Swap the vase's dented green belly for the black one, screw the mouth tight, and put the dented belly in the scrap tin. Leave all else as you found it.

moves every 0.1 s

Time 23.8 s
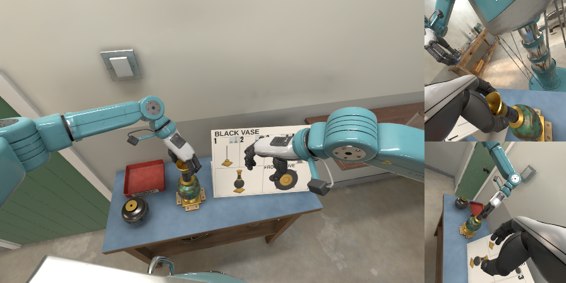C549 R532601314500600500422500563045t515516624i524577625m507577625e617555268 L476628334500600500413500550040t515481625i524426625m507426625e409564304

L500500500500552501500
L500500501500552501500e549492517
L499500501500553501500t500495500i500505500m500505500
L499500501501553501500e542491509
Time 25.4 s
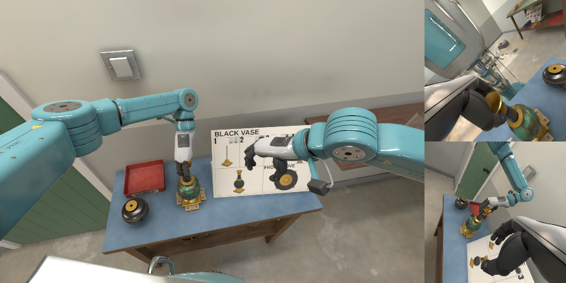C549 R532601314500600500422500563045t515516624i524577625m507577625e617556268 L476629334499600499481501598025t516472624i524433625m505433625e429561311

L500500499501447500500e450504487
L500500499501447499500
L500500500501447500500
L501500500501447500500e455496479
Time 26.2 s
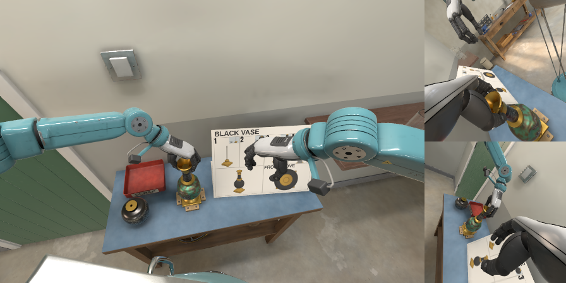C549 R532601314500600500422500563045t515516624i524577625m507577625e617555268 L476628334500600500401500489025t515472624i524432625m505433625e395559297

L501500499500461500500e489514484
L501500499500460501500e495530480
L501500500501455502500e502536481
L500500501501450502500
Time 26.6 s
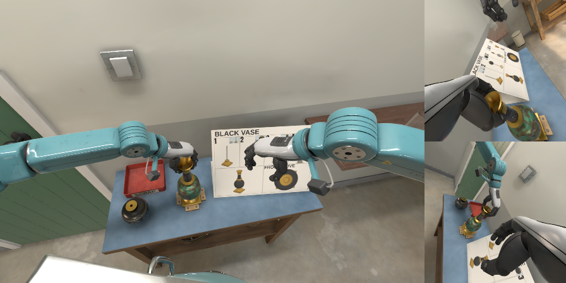C549 R532601314500600500422500563045t515516624i524577625m507577625e617556268 L476629334500600499425500434025t515472623i524433625m505433625e392569289

L500500501501448501500
L500500502500447501500
L500499502500446501500
L500499502500446501500t502479493i498513496m501512495e548529508
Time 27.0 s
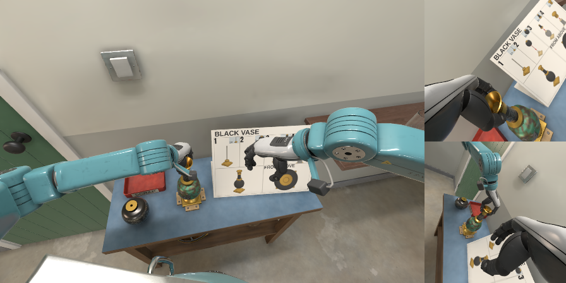C549 R532601314500600500422500563045t515516624i524577625m507577625e617556268 L476629334501600500492500400025t515472623i524433625m505433625e403583287

L501500501499446501500t500495499i499503499m500503499
L501499501499453502500t500501500i500499500m500499500
L501499500499473502500i500498500
Lt501501500i500498500m500498500
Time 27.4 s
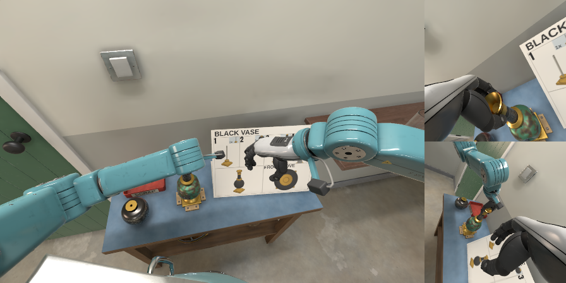C549 R532601314500600500422500563045t515516624i524577625m507577625e617555268 L476628334501600500552500415029t514475624i524432625m505431625e420591289

L499500500499498501500t501501500i500497500m500498500
L500500501500506501500t501505500i500494500m500494500
L500500501500526501500t501505500m501496500e475488501
L500500500500544501500t501505500
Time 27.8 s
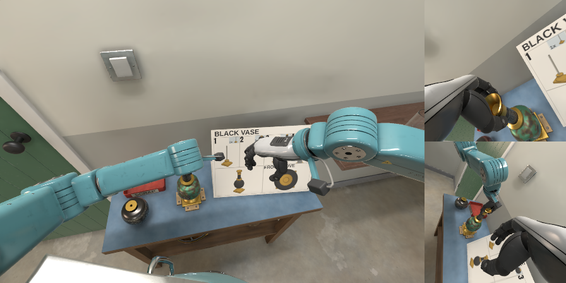C549 R532601314500600500422500563045t515516624i524577625m507577625e617555268 L476628334500600501539500408038t515480624i524426625m505426625e416590289

L499500499499551500500t501502501i499499500m501499500
L499500499499553500500e454470496
L500500499500553500500t500499500
L500500499500552500500i500501500m501500500
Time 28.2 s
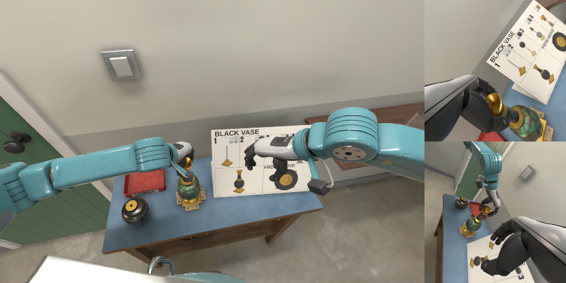C549 R532601314500600500422500563045t515516624i524577625m507577625e617555268 L477628334499600500464500407041t515482625i524425625m506426625e398578288

L499501499499550500500
L499500500499547499500e488468510
L499500501500544499500
L499500502500541500500
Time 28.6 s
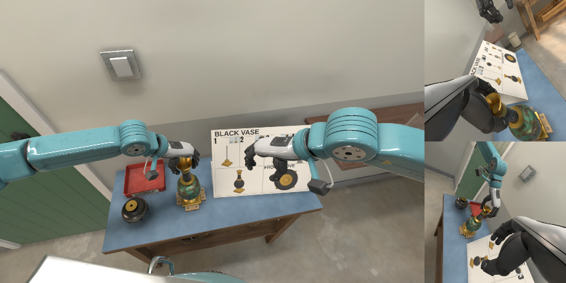C549 R532601314500600500422500563045t515516624i524577625m507577625e617555268 L476628334499600500416499445040t515481624i524426625m507426625e392566291

L499500501499541500500
L500500501499542500500
L500500501500544499500
L501499501500548499500
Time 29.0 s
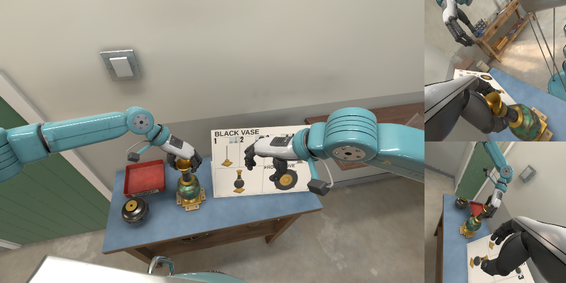C549 R532601314500600500422500563045t515516624i524577625m507577625e617556268 L476629334499600500401499512040t515481624i524426625m507426625e398564297

L501500500500551500500
L501500500500552500500
L500500500500553501500
L500500500500553501500e549492521
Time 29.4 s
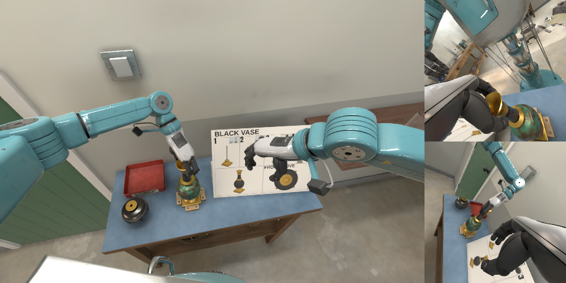C549 R532601314500600500422500563045t515516624i524577625m507577625e617556268 L476628334501600500437500578040t515481624i524426625m507426625e416565306

L500500500500553501500t500498500i500502500m500503500
L500500500500553501500t500496500i500505500m500505500e545489512
L499501500501551502500t500496500i500505500m500505500
L499500501501540502500t500496500i500505500m500505500
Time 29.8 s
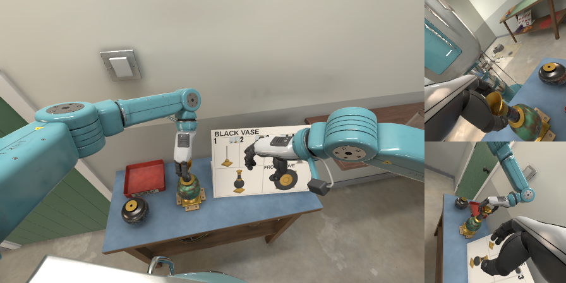C549 R532601314500600500422500563045t515516624i524577625m507577625e617555268 L476628334501600500509500600033t515478624i524430625m507430625e434561312

L499500501501526501500t500496500i500505500m500505500
L499500501501513501500t500502500i500501500m500505500
L499501501500505501500t500496499i500504499m500503499
Lt501482495i499510497m499508496
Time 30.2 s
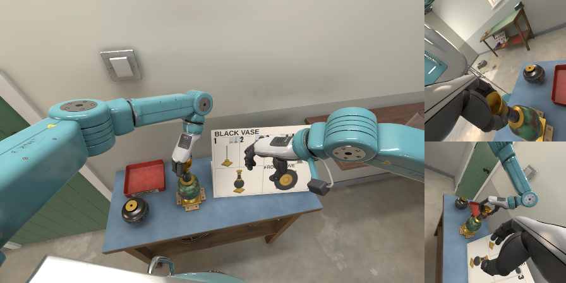C549 R532601314500600500422500563045t515516624i524577625m507577625e617556269 L476628334500600499534501594030t516478624i524432626m507433626e439561313

Lt503468490i498516495m499514494
L500500500501499500500t503467488i497518494m499516493
L500500500501494500500t504468488i497519494m500517493
L500500500501486500500
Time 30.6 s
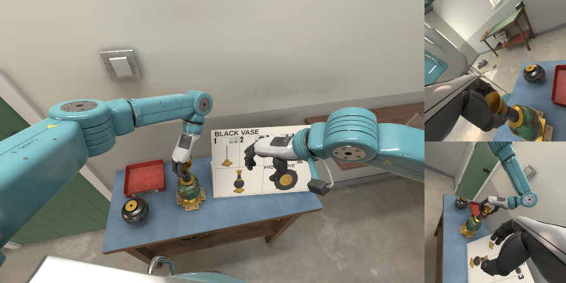C549 R532601314500600500422500563045t515516624i524577625m507577625e617556268 L476628334500600500531500595025t515473623i524433625m506433625e438561312

L500500500501470500500
L499500500501456500500e469503496
L499500500501449500500
L499500500501447500500
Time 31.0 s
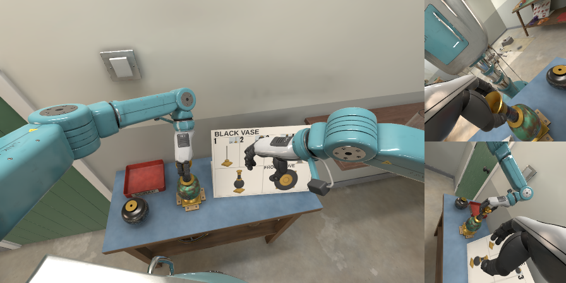C549 R532601314500600500422500563045t515516624i524577625m507577625e617556268 L476628334499600499474500597025t515473623i525433625m507433625e427563310

L500500499501447500500e449504484
L500500499501447500500
L500500499501447500500
L500500499501447500500e455497477
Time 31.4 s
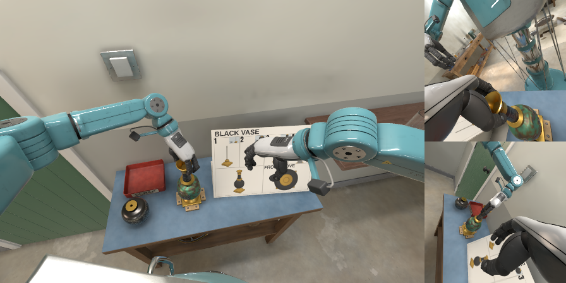C549 R532601313500600500422500563045t515516624i524577625m507577625e617556268 L476628334500600499413500550025t515473623i525433625m507433625e407564303

L501500499501450500500
L501500499501454500500
L500500498501457501500
L501500498500459501500e485507484
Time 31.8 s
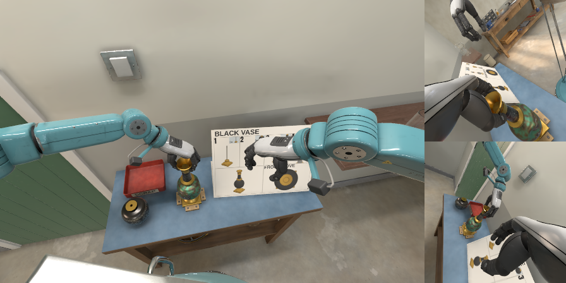C549 R532601314500600500422500563045t515516624i524577625m507577625e617555268 L476628334500600500402500482025t515473623i525433625m507433625e394562295

L502500498500459500500e493524480
L501500498500455501500e500536478
L501500499500450501500
L501500500500447501500
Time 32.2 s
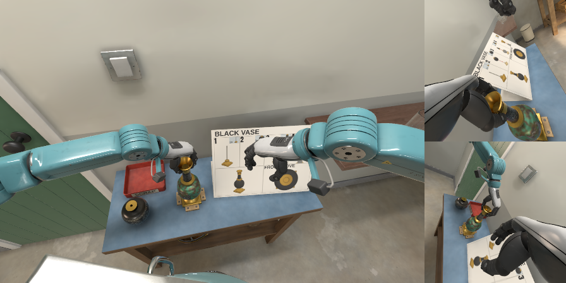C549 R532601314500600500422500563045t515516624i524577625m507577625e617556268 L476628334500600499427500432025t515473623i525433625m507433625e393574287

L501499500501447501500
L501499501500447501500
L501499501500446500500t504474491i497516495m499514494
L501499501500446501500t501490497i499506498m499506498
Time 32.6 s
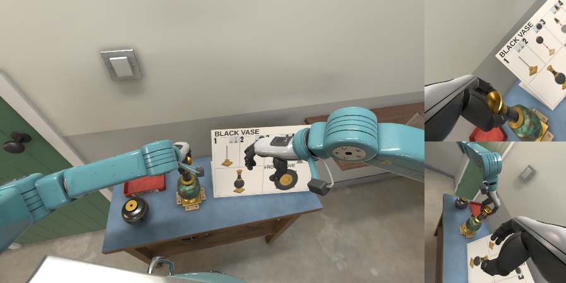C549 R532601314500600500422500563045t515516624i524577625m507577625e617555268 L476628334501600500507500400025t515473624i525433625m507433625e408588286

L501500500499449501500t500501500i500499500m500499500
L502499500499467501500t500501500
L501499499499487501500t501501500i500498500m501498500e515502504
Lt501501500i500497500m500498500
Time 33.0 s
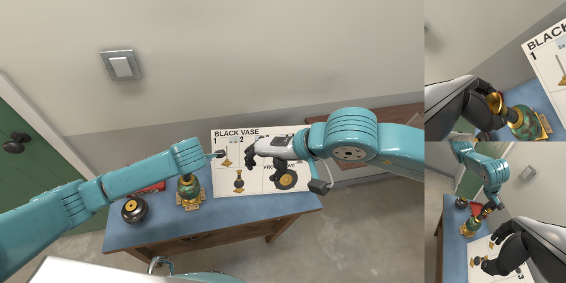C549 R532601314500600500422500563045t515516624i524577625m507577625e617555269 L476628334500600500553500416030t514477624i525431625m507431625e422594287

L500500501500502501500t501503500i500495500m500495500
L501500501500520501500t501504500m500495500
L500499500500540500500t501505501i499497500m500496500
L499499499499551500500t500502501
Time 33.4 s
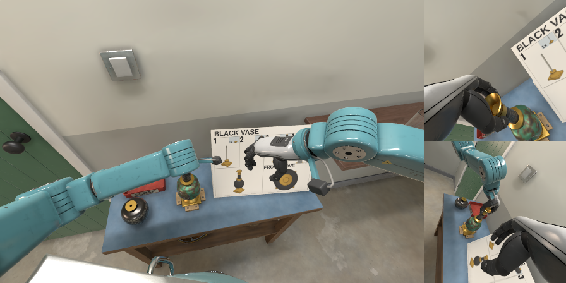C549 R532601314500600500422500563045t515516624i524577625m507577625e617555268 L476628334500600500527500404039t515481624i525426625m507426625e414591287

L500500499499553500500e451471497
L501500499500553500500
L500500499500553499500
L499500499499553499500
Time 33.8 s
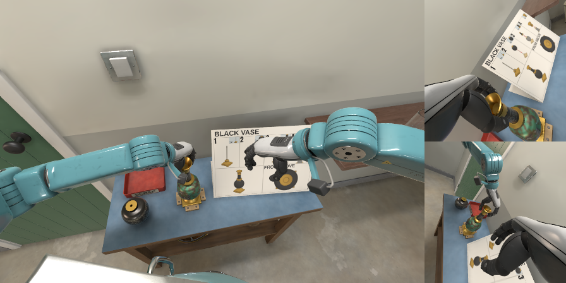C549 R532601314500600500422500563045t515516624i524577625m507577625e617556268 L476628334499600500452500412040t515481625i524426625m507426625e396579286

L499500499499551500500e484467511
L500500500500548499500
L500500501500544499500
L499499502499543499500
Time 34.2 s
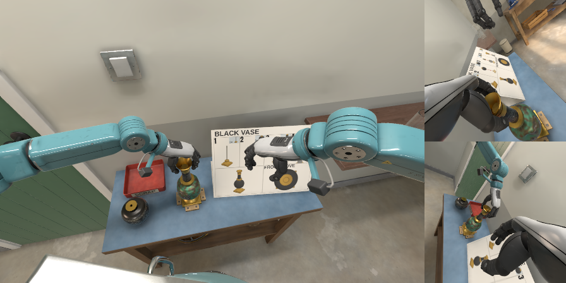C549 R532601313500600500422500563045t515516624i524577625m507577625e617555268 L476628334499600500406499465040t515481625i524426625m507426625e393568291

L500499501499544500500
L501500500500546500500
L501500500500549499500
L501499501499551500500
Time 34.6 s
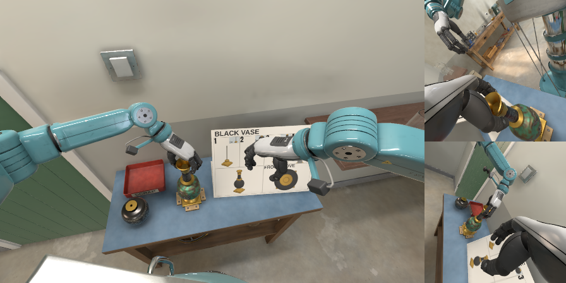C549 R532601314500600500422500563045t515516624i524577625m507577625e617555268 L476628334499600500403499523040t515481625i524426625m507426625e402567298

L500500501500552500500
L500500500500553500500
L500500499500553501500e548489521
L500500500500553502500t500496500i500503500m500503500
